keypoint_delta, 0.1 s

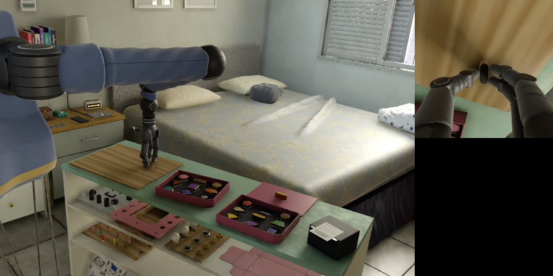R -230 760 1724, -1 100 -1, 25 1 97, 20, tips 0 -21 177, 15 20 179, -15 22 178. Base. Camera 798, 2 35 94, 100 -5 0

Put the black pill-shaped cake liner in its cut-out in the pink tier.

R500501500504499516496499484t500503500i500498500m500495500 B500500500
